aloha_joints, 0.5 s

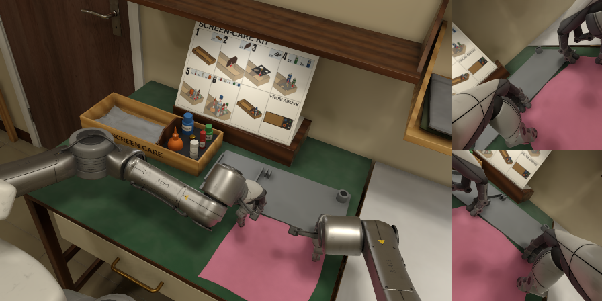R joints 88 104 -103 102 -87 35 -163, 557 -493 21, 1 0 -100, 100 1 1, 37, tips 14 24 134, 25 77 135, 7 77 135, -11 43 71. L joints 89 -1 -73 83 45 -87 85, 573 -300 21, 2 0 -100, -96 28 -2, 41, tips 14 -22 134, 25 -79 135, 7 -79 135, -11 -43 72. Torso joints 501. Base. Camera -63 -428 800, 72 24 -65, 39 -92 9
[1.547, -0.024, -1.269, 1.452, 0.788, -1.515, 1.485, 0.39, 0.014, -0.022, 0.134, 0.025, -0.079, 0.135, 0.007, -0.079, 0.135, -0.011, -0.043, 0.072, 1.539, 1.818, -1.791, 1.786, -1.522, 0.610, -2.839, 0.36, 0.014, 0.024, 0.134, 0.025, 0.077, 0.135, 0.007, 0.077, 0.135, -0.011, 0.043, 0.071, 0.501, 0.000, 0.000, 0.000]

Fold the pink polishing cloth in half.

[1.603, -0.017, -1.341, 1.438, 0.857, -1.481, 1.578, 0.39, 0.014, -0.023, 0.134, 0.025, -0.079, 0.135, 0.007, -0.079, 0.135, -0.012, -0.043, 0.071, 1.516, 1.810, -1.802, 1.767, -1.449, 0.574, -2.952, 0.38, 0.014, 0.023, 0.134, 0.025, 0.078, 0.135, 0.007, 0.078, 0.135, -0.011, 0.043, 0.072, 0.501, 0.000, 0.000, 0.000]
